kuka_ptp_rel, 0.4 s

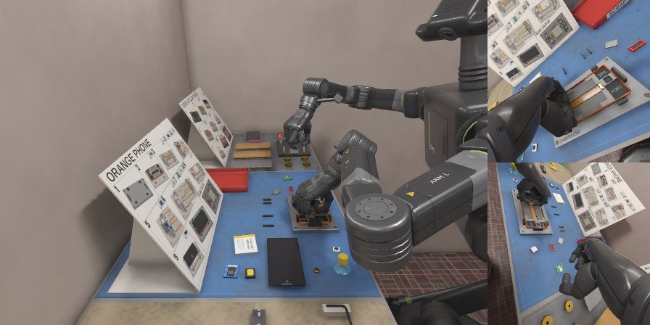R joints 90 56 -68 113 91 -67 -1, 479 -157 107, 0 1 -100, 55 84 1, 14, tips 17 26 106, 17 67 108, 6 43 74, -10 40 66, -22 39 60. L joints 83 41 -81 134 44 -103 96, 422 121 15, -2 -2 -100, -98 -18 3, 7, tips 18 -31 107, 18 -62 108, 6 -43 73, -10 -39 64, -22 -39 58. Torso joints 181. Base. Camera 399 875 470, 25 -90 -37, -97 -25 -5

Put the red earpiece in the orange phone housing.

R: PTP_REL {A1 0.91, A2 -5.33, A3 -3.10, A4 3.69, A5 -14.55, A6 -1.36, A7 23.42}
R: GRIP(8.6)
R: SET_thumb({thumb_x 0.1, thumb_y 4.4, thumb_z -1.3})
R: SET_index({index_x 0.3, index_y -4.2, index_z -1.1})
R: SET_middle({middle_x 0.0, middle_y -0.1, middle_z -1.6})
R: SET_ring({ring_x 0.0, ring_y 1.0, ring_z -0.1})
R: SET_little({little_x 0.4, little_y -0.1, little_z -0.1})
L: PTP_REL {A1 2.91, A2 4.93, A3 4.45, A4 2.87, A5 6.15, A6 0.48, A7 -4.44}
L: GRIP(14.0)
L: SET_thumb({thumb_x -1.0, thumb_y 4.7, thumb_z -0.3})
L: SET_index({index_x -1.0, index_y -5.8, index_z -0.1})
L: SET_ring({ring_x 0.1, ring_y -1.0, ring_z 1.2})
